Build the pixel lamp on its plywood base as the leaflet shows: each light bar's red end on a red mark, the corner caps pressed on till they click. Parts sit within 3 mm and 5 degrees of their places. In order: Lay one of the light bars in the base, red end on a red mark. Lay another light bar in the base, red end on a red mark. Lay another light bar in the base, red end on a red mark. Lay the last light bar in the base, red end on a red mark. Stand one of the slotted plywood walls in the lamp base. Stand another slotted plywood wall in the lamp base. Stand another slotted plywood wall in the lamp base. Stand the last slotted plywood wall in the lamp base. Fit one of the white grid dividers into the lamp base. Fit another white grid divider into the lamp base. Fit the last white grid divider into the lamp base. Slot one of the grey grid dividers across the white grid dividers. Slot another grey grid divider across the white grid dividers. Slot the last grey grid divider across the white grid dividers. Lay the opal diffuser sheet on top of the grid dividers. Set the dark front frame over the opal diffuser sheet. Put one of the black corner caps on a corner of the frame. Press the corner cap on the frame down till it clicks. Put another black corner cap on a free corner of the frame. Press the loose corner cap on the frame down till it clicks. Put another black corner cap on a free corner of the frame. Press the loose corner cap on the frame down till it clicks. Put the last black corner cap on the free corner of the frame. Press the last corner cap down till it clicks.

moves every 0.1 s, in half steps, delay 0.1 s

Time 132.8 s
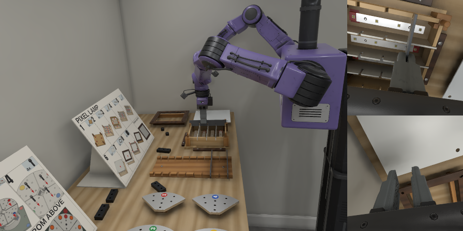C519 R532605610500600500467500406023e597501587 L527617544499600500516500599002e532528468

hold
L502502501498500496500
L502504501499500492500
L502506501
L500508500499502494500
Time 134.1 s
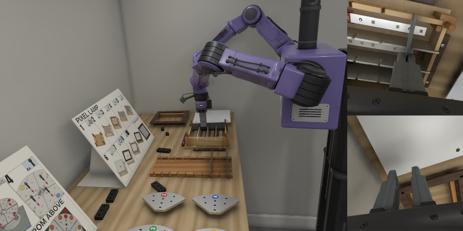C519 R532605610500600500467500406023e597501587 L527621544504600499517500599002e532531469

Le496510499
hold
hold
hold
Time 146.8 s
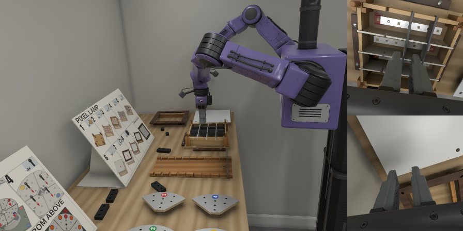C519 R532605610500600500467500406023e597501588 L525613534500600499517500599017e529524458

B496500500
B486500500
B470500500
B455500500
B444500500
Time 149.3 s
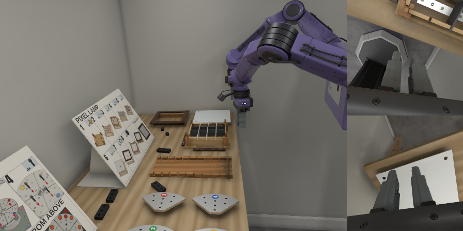C519 R574605595500600500467500406023e639501573 L563613510500600500495500600017e571520436

L442496368500412500500
L442496368498412499500
L442496368498410499500
L442496368498410499500e522476415
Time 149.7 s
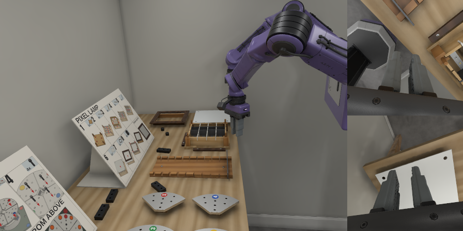C519 R574605595500600500467500406023e639501573 L554612489500600500448500586017e572513420

L439496369499410502500e524480416
L441498370499412502500
L446514379497418500500
L453530395498428499500
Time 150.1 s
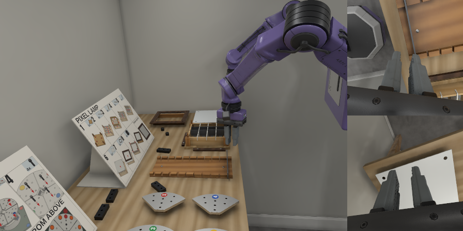C519 R574605595500600500467500406023e639501573 L544611468500600501413500549017e576510406

L467546427498450499500
L480550458
L491538482499490502500
L498522496
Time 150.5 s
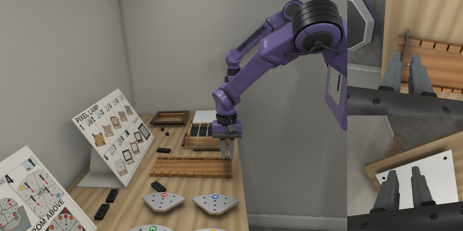C519 R574605595500600500467500406023e639501573 L538617454501600500402501518017e577511400

hold
hold
hold
hold
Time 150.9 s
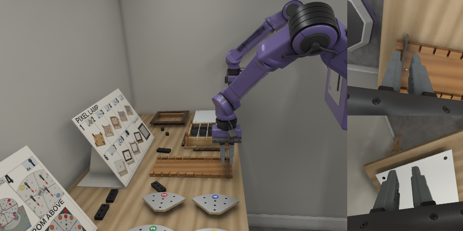C519 R574605595500600500467500406023e639501573 L538620453500600500401500517017e576511401

L502504520
L507510539
L510526554500502500500
L510542554
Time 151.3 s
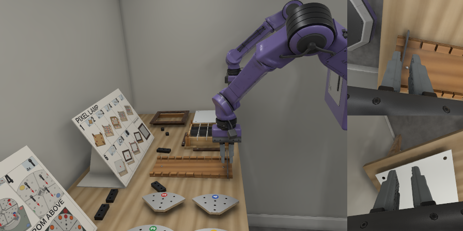C519 R574605595500600500467500406023e639501573 L538621456500600500401500517017e575512403

L507550536e475530537
L503548518e480530522
L501532506e488520508
hold
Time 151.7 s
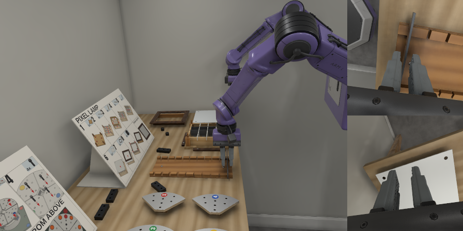C519 R574605595500600500467500406023e639501573 L539629463500600500402500518017e572515411

hold
hold
L500498500500500500483
hold
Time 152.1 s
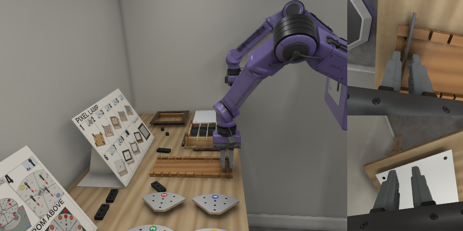C519 R574605595500600500467500406023e639501573 L539630463500600500402500518017e571517411

hold
L501500498
hold
hold
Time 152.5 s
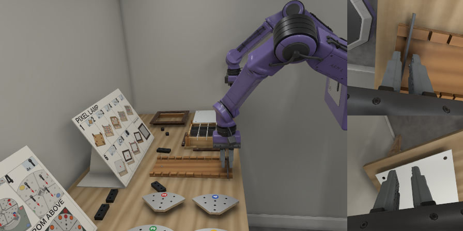C519 R574605595500600500467500406023e639501573 L539630462500600500402500518017e571516411

hold
hold
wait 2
L500480500
L500458500
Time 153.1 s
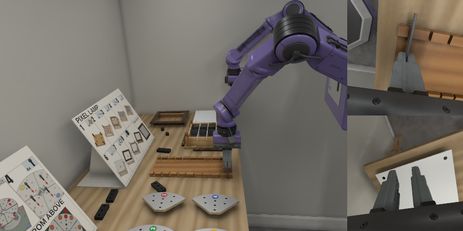C519 R574605595500600500467500406023e639501573 L539630462500600500402500517002e571516411

L499422502
L499398504500498500500
L497390529500480500500
L495402557498456499500
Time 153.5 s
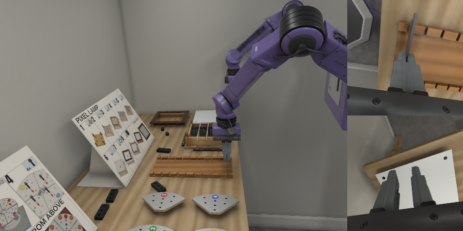C519 R574605595500600500467500406023e639501573 L539620463500600500402500517002e575511408

L490434595498430499500e515470584
L487466621498412499500
L486490635500400500500
L485500640500396500500
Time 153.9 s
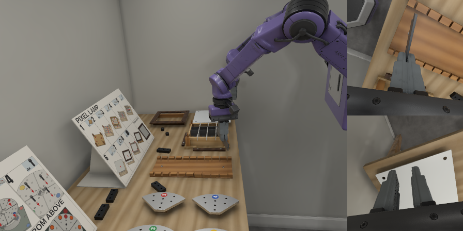C519 R574605595500600500467500406023e639501573 L538607475500600499401500485002e578505418

L485500640502394501500
L487500641502396501500
L488500639502396501500
L486506638502398501500
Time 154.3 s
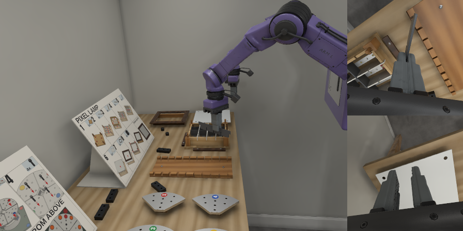C519 R574605595500600500467500406023e639501573 L535607497501600499426500432002e580509442

L486524622502408501500e507582596
L490544602502424501500e495594570
L491556565502450501500e484582539
L495556532502472501500e482562516
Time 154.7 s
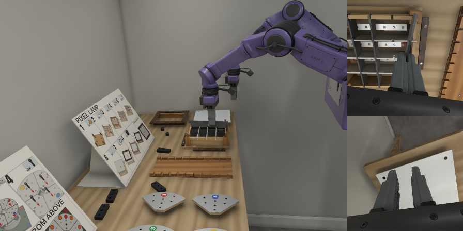C519 R574605595500600500467500406023e639501573 L533609519501600499471500404002e582521459

L495540509e486534502
Le493516497
hold
hold
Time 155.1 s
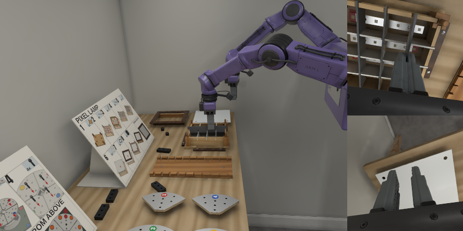C519 R574605595500600500467500406023e639501573 L533617523501600500483500401002e579530461

hold
hold
L500502500
hold
L500506500500500503500
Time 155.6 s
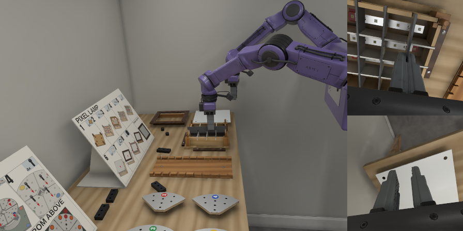C519 R574605595500600500467500406023e639502573 L533617523501600500483500401002e579530461

L500506500
L500510500
L500510500500500500500
L500516500
